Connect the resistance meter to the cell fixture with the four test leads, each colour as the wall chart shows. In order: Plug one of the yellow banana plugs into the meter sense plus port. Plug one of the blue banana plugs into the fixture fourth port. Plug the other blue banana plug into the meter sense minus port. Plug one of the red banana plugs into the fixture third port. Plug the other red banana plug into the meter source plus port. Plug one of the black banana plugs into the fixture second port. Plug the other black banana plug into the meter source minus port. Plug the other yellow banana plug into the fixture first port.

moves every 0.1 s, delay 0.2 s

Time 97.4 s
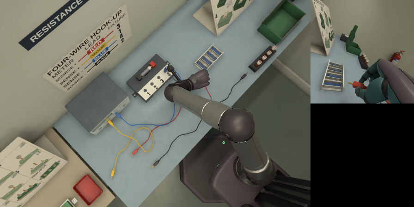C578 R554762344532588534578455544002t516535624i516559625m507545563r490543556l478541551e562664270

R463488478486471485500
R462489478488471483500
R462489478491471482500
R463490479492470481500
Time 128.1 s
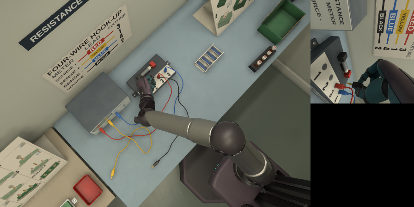C578 R496758337549562561427492567001t517535624i518558626m507545563r490543556l478542551e554667263

R502524501499494497500t501509497i500490496
R502518500499496498500t501508498i500492498
R502510500l501500501
Rr500500501
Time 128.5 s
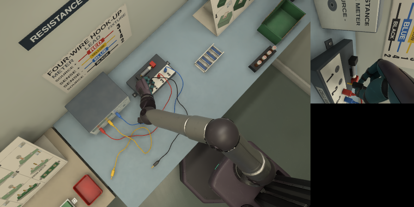C578 R494768338547560565419499559002t517534624i516558625m507545563r490543556l478542551e551671266

Rt500508498i501491497
hold
hold
hold
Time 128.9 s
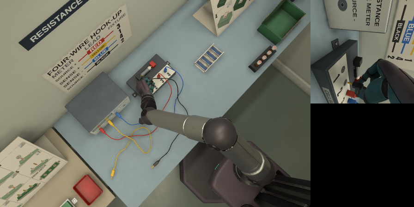C578 R494770338546560565419500558002t517534625i516558626m507545563r490543557l478542551e550672266

hold
R502499501
hold
hold
R501501501499500498500
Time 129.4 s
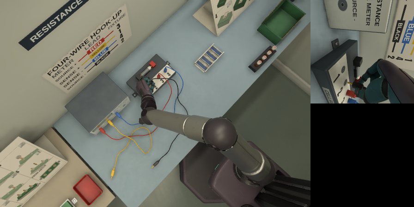C578 R494770338546560565419500558002t517534625i516558626m507545563r490543557l478542551e550672266

R501503502497499496500
R500505502497500496500
R501505501498500497500
R501505500
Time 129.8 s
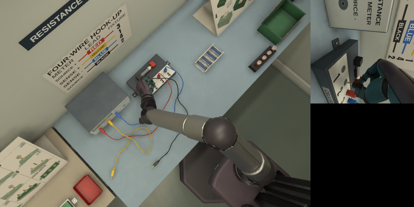C578 R495771339548560564418503558002t517534625i516558626m507545563r490543557l478542551e550672267

R501504500
R501503500
hold
hold
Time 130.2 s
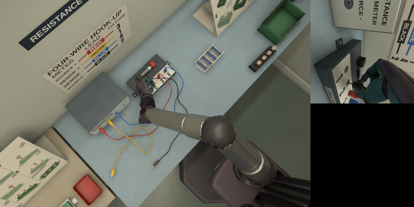C578 R494772339549560564419505558002t517534625i516558626m507545563r490543557l478542551e549673268

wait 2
R503504499t500510497i502490497m500500501r500499500
R504507499t500515495i502486495
R505510499i503485494r500500499
R504511499t502518493i504481492
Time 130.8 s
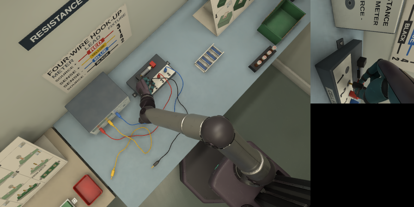C578 R495773339549560564419505558002t516534625i516558626m507545563r490543557l478542551e549674268

R504511499t502521492i504478490m500500499
R505510499t502523491i503475489
R505511499t503526489i502472486
R506510499t506529487i503470484l500500499
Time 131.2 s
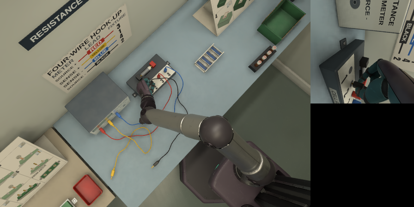C578 R495775339549559564419504558001t515536624i519558626m507545563r490543556l478542551e548675268

R505509500t507529486i504469483
R505507500t508529486i505470484
Ri506471485
hold
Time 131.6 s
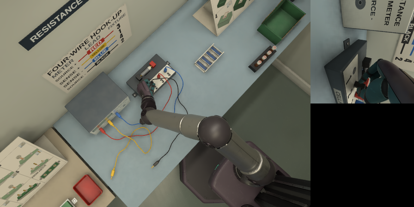C578 R495777338548560564418504558000t513537623i516557625m507545563r490543556l478542551e547676268

hold
R504503501t510529487
R502500501
R502497501
R502495501
R503495501
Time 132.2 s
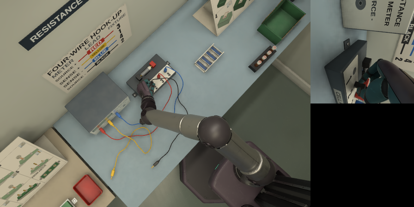C578 R495777338548560564418504558000t513536624i516558625m507545563r490543556l478542551e548676268

hold
R503496500
hold
hold
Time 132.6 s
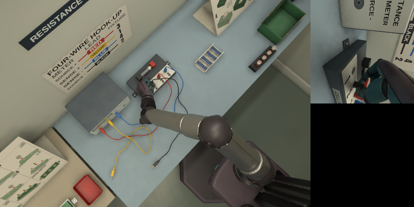C578 R495776339549560563418505558001t515535624i516558625m507545563r490543556l478542551e548675268

R502498501t504516495i503484494
Rt499500500i500499500
R501497500t500498500i500502500
R499494498t500496500i499503500
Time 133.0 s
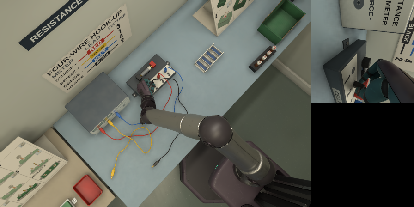C578 R495776338549560563419505558001t516535624i516558626m507545563r490543556l478542551e548675268

R497490495t500490499i499509499m500500502r500499502l500499501
R494486491t499486500i499515499m500497504r500497503l501498505
R492481487499500501500t500490500i500511500m500499507r500498506l500499504
R491476482498500503500t500495500i500505500m499500506r500499504l500499503
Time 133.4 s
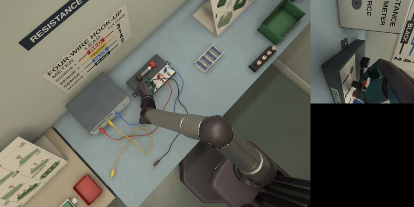C578 R495774338549560564419505558012t516528624i515566625m507544564r490542557l478541551e549674268

R492469477494501506500t500499500m499501506l500499504
R494463470490501509500i500499500m500500505r500500502l501499504
R496458463485502513500m500500503
R499457456481503517500r500500502
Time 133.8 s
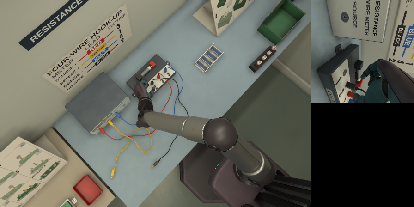C578 R491767332547564561419504558023t515520624i515574625m506543572r490540562l478539557e554668265

R503463449477503521500r500500502l500500501e548466483
R509474443475504523500r500500502
R514490438473504524500r500500502
R519503435473504524500
